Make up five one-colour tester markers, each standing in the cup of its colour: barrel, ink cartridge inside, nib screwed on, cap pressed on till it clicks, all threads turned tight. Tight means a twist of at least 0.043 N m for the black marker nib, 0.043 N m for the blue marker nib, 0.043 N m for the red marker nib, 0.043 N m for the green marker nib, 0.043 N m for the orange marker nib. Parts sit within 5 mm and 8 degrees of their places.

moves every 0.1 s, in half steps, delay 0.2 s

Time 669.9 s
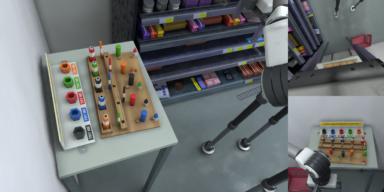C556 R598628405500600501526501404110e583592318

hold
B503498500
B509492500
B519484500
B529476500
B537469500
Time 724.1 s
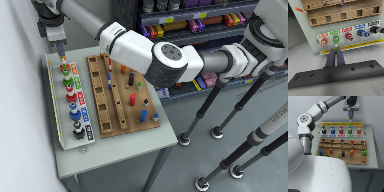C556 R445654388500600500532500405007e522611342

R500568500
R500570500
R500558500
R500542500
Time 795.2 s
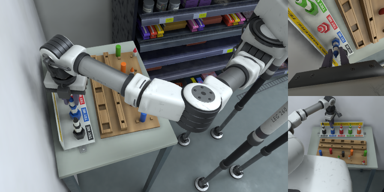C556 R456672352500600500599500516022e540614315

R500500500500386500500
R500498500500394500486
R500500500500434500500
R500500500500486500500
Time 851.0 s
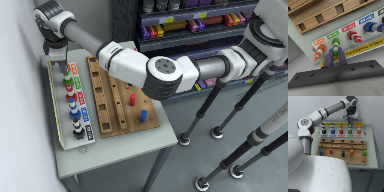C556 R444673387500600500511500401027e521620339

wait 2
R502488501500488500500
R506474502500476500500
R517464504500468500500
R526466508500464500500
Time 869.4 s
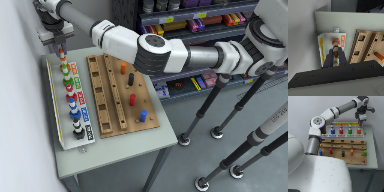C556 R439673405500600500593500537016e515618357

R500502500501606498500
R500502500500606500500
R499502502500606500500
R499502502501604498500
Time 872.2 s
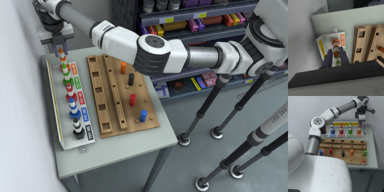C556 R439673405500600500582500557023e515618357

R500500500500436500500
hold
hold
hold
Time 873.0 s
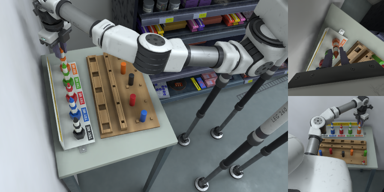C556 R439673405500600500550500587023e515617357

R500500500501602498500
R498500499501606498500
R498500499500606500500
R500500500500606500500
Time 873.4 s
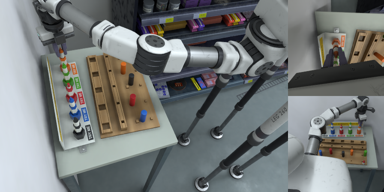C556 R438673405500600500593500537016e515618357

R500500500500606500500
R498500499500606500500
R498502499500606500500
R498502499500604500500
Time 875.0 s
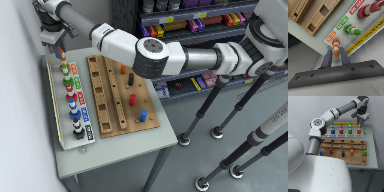C556 R439673405500600500488500401026e515621357

R498500499500394500500
R498500499499394502500
R500498500499394502500
R500498500500394500500
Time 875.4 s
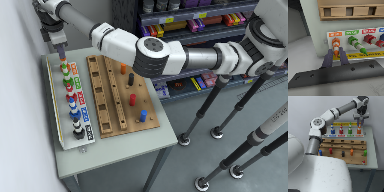C556 R438673405500600500560500420022e515620357

R500500500500394500500
R500502500499394502500
R500500500499396502500
R500500500500396500500
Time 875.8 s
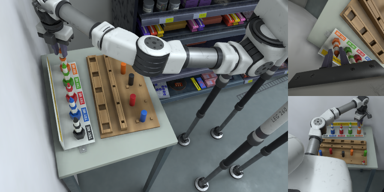C556 R438673405500600500599500485022e515619357

R500500500500394500500
R500500500499394502500
R500500500499394502500
R501500498500402500500
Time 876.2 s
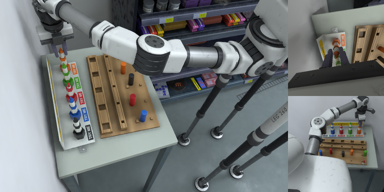C556 R438673405500600500582500557022e515618357

R500500500500436500500
R500500500
hold
hold
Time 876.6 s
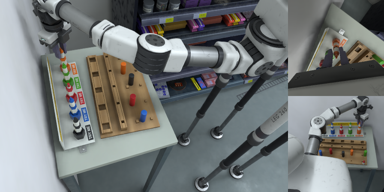C556 R438673405500600500546500589022e515617357

R500500500500504500486
R500500500500512500500
R500500500500546500500
R500500500500584500500
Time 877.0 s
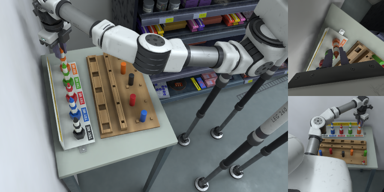C556 R438673405500600500550500587016e515617357

R500500500501602498500
R500500500501604498500
R500500500500606500500
R500500500500606500500
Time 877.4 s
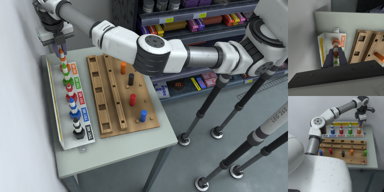C556 R438673405500600500593500537016e515618357

R498500499501606498500
R498500499501606498500
R500500500500606500500
R500500500499606502500
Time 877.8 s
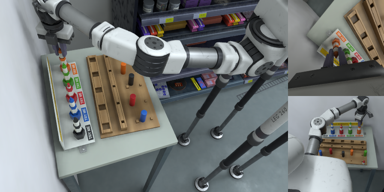C556 R438673405501600500592500462016e515620357

R498500499500606500500
R498500499500604500500
R500500500502604501500
R500500500502606501500
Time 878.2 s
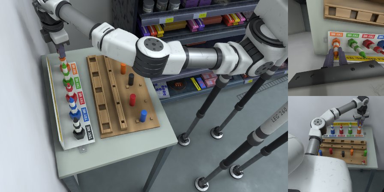C556 R438673405500600500540500409016e515620357

R499500502500606500500
R499500502500598500510
R500500500500560500506
R500502500500512500500
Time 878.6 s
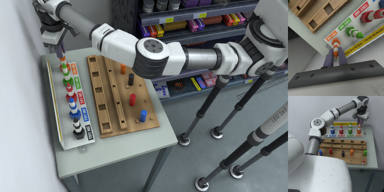C556 R439673405500600500467500405016e515621357

R500502500499458502500
R499500502499418502500
R498498499499398502500
R498500499500394500500
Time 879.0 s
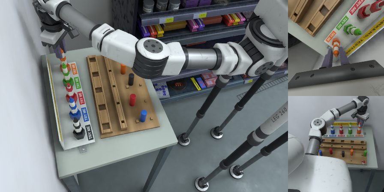C556 R438673406500600500488500401022e515621357

R500500500500394500500
R500500500500394500500
R500500500499394502500
R500500500499394502500
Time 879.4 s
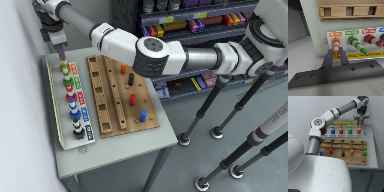C556 R438673405500600500560500420022e515620357

R500500500500394500500
R500500500500394500500
R500500500499396502500
R500500500499396502500
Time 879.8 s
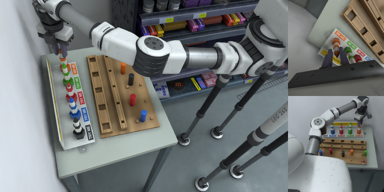C556 R438673405500600500599500485022e515619357

R501500498500394500500
R501500498500394500500
R500500500499394502500
R500500500499402502500
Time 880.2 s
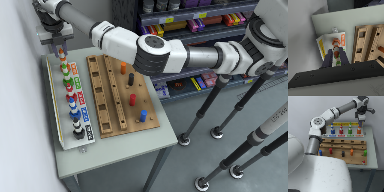C556 R438673405500600500582500557022e515618357

R500500500500436500500
hold
hold
hold
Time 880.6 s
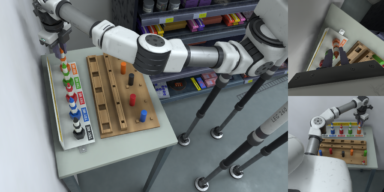C556 R438673405500600500546500589022e515617357

R500500500500504500486
R500500500500512500500
R500500500500546500500
R500500500500584500500
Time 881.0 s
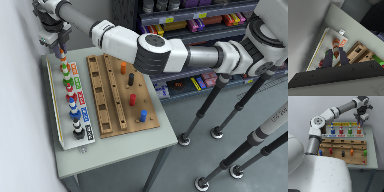C556 R438673405500600500550500587022e515618357

R500500500500602500500
R500500500500604500500
R500500500501606498500
R498500499501606498500
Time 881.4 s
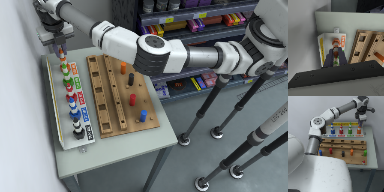C556 R438673406500600500593500537016e515618357

R498500499500606500500
R498500499500606500500
R498500499500606500500
R498500499500604500500
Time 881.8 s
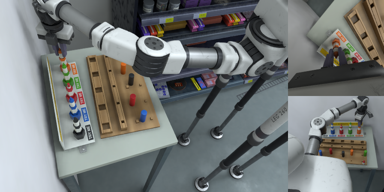C556 R438673405500600500592500462016e515620357

R500500500499606502500
R500500500500606503500
R500500500502606501500
R498500499500606500500
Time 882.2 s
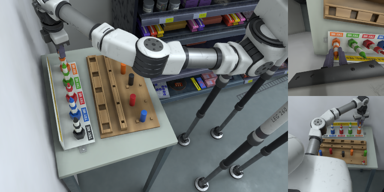C556 R439673405500600500540500408016e515621357

R497500500500606500500
R499500502500598500510
R499500502500560500506
R500500500499512502500
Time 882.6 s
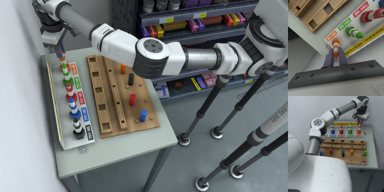C556 R438673405501600500467500406016e515621357

R500500500499454502500
R500500500499408502500
R500500500499388502500
R500500500499386502500
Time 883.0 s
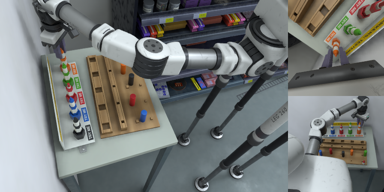C556 R438673405500600500491500400022e515621357

R498500499502384501500
R498500499502384501500
R500500500500384500500
R502500501498386499500
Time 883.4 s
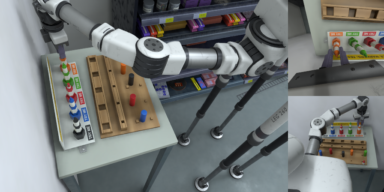C556 R438674405500600500568500426022e515620357

R500500500499386502500
R500500500499392502486
R500500500500434500500
R500500500500486500500
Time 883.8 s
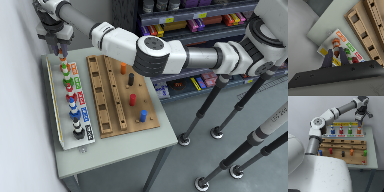C556 R438673405500600500600500499022e515619357

R500500500500542500500
R500500500500584500500
R498502499501604498500
R498502499501608498500
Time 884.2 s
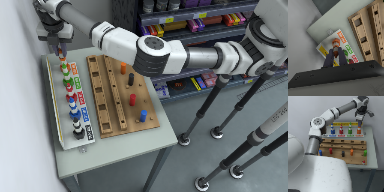C556 R438673405500600500598500478016e515619357

R498500499500608500500
R500502500500608500500
R500502500500608500500
R499502502502602501500
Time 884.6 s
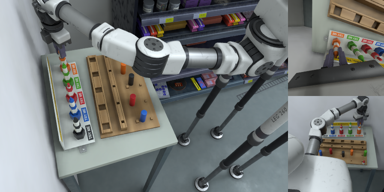C556 R438674405501600500554500416016e515620357

R499502502502566501500
R499500502500526500500
hold
hold
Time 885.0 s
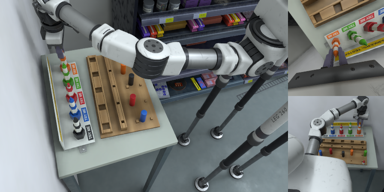C556 R438674405500600500509500400016e515621357

R500500500500500500512
hold
hold
hold
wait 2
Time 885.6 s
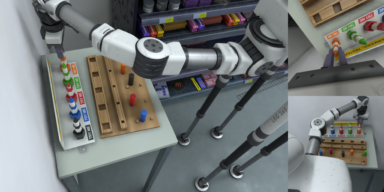C556 R438674405500600500509500400027e515621357

hold
hold
hold
R500498500
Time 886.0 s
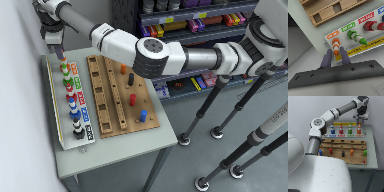C556 R438674405500600500509500400028e515621357

R500482500500494500500
R503462502500486500500
R513436506500476500500
R526418511500466500500
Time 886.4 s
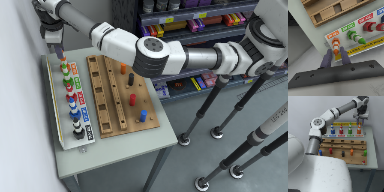C556 R438670405500600500513500401028e515619357

R548418519500462500500
R569434527500460500500
R585462535500460500500
R593486538500460500500
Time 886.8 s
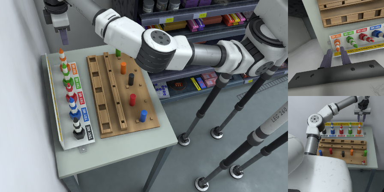C556 R448654409500600500539500408028e518610353

R597506539500460500500
R596518541500460500500
R594530539501460498500e514486476
R593538538501460498500e511492481
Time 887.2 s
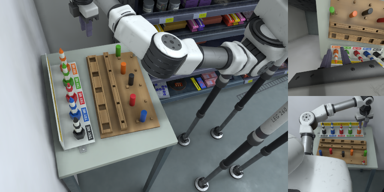C556 R468654417499600500564500423028e522606345

R591544537501460498500e508498486
R588548538501462498500
R585552535500460500500
R583554534500460500500
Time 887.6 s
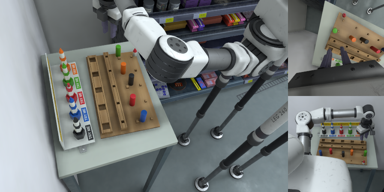C556 R487662425500600500583500444028e524605342

R582558533501460498500
R576562531501462498500
R557556523500470500500
R536544515500478500500
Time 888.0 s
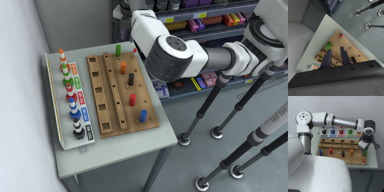C556 R504675432500600500595500470028e523605343

R517528507
R503514502
hold
hold
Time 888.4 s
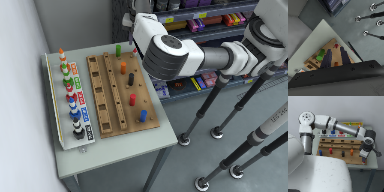C556 R509681433500600500598500480028e522607345

hold
R503510500
R504524498
R503542500
R500552500
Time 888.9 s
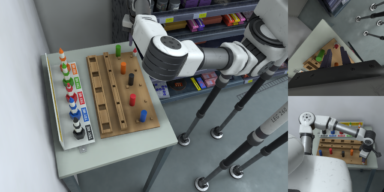C556 R510684433500600500598500479028e521608345

R500546500
R500532500500498500480
R502518501
R500508500
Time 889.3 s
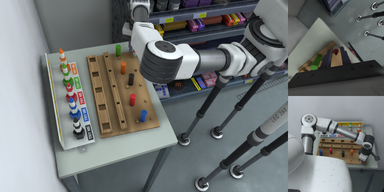C556 R510693433500600500598500480028e520613346

hold
hold
hold
hold
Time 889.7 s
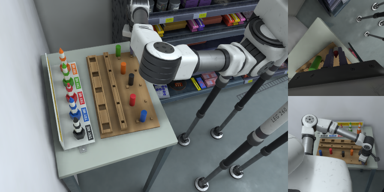C556 R510694433500600500598500480016e520613346

hold
R498486499500498500500
R495470494500494500500
R480456476500484500500
R463452459500472500500
